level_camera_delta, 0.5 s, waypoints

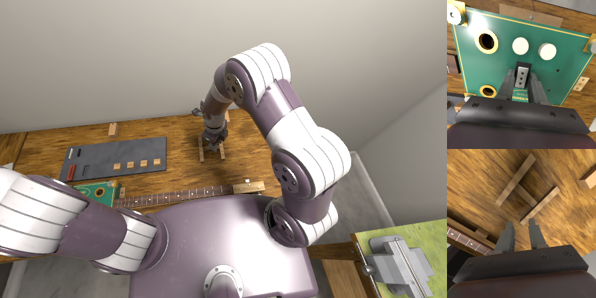R -29 677 389, 0 100 0, 49 0 87, 31. L -532 721 146, 1 100 -1, -99 1 -14, 30. Base. Camera 785, 0 88 48, 100 0 0

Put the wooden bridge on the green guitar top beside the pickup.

R500500500 L500463500 B500500500
